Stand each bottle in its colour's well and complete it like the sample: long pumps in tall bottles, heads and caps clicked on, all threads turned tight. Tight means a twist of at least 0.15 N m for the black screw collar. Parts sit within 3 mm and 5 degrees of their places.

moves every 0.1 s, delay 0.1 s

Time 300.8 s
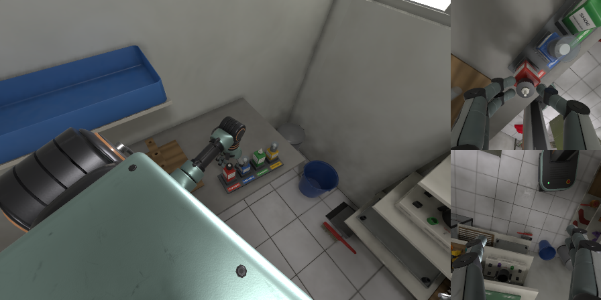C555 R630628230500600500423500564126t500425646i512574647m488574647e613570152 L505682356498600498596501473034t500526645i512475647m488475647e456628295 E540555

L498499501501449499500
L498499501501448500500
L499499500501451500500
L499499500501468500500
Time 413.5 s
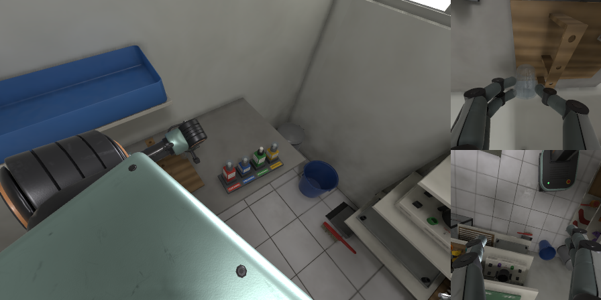C555 R631627230500600500423500564126t500425646i512574647m488574647e613571152 L460664364470588536414491450029t500523645i512477646m488477646e414615295 E540555

L560492509500522495500
L560493509500522496500
L560493509501523496500
L560493509501523497500
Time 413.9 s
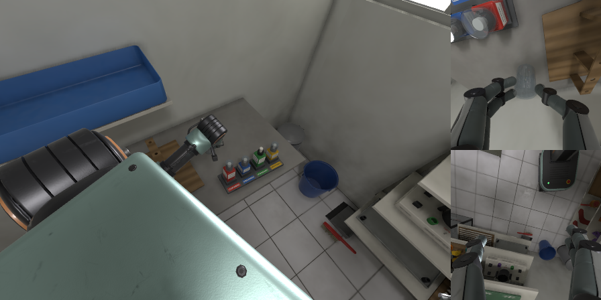C555 R631627230500600500423500564126t500425646i512574647m488574647e613570152 L486661369488590543402497479029t500523645i512477646m488477646e436626291 E540555

L561494508502523497500
L562496508502523498500
L560498507502524498500
L559501507501525499500
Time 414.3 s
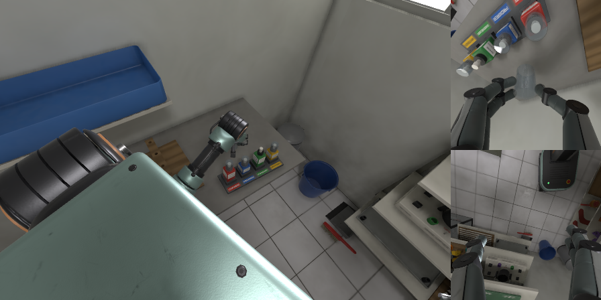C555 R630628230500600500423500564126t500425646i512574647m488574647e613570152 L512659372506589545401500512029t500523645i512477646m488477646e458630289 E540555

L557507507501526499500
L546512505500524500500
L533517503499520500500
L517520502499512500500
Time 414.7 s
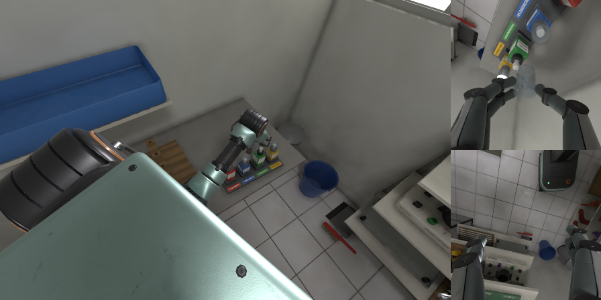C555 R630628230500600500423500564126t500425646i512574647m488574647e613570152 L536662375522589541411500546029t500523645i512477646m488477646e474628292 E540555

L505523501500506500500
L499518500
L497509499
hold
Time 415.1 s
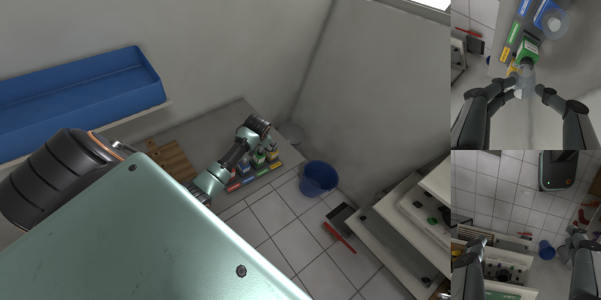C555 R630628230500600500423500564126t500425646i512574647m488574647e613570152 L541670376526589537417500556029t500523645i512477646m488477646e475627293 E540555

hold
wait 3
L498499500
hold
L498499500
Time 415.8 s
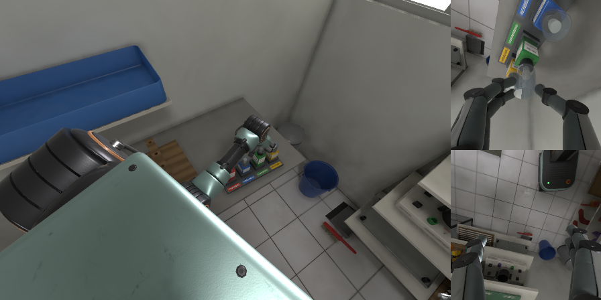C555 R630628230500600500423500564126t500425646i512574647m488574647e613570152 L541671376526589537417500556029t500523645i512477646m488477646e475627293 E540555

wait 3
L498501500500500499500
L498502500501500498500
L498504499
L498505499
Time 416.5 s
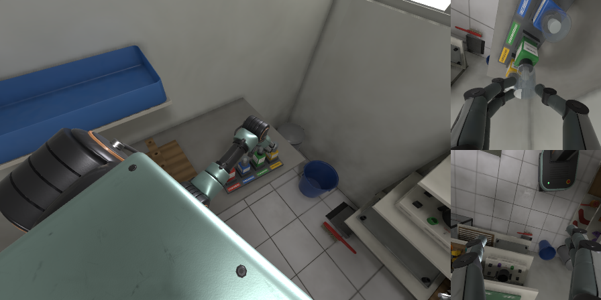C555 R630628230500600500423500564126t500425646i512574647m488574647e613570152 L541671376526589538417501556029t500523645i512477646m488477646e474627293 E540555

L499505499
L499505500
L499506500
L499505500
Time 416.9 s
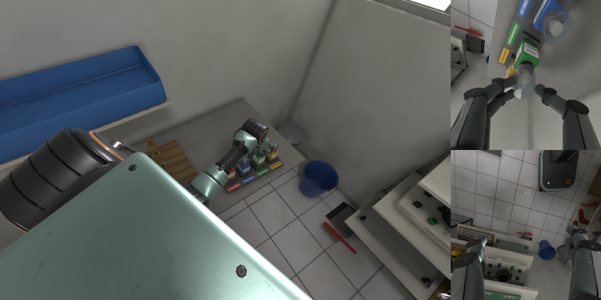C555 R630628230500600500423500564126t500425646i512574647m488574647e613570152 L541674376527588538417501556029t500523645i512477646m488477646e474628292 E540555

L498505500
L498504500
hold
hold
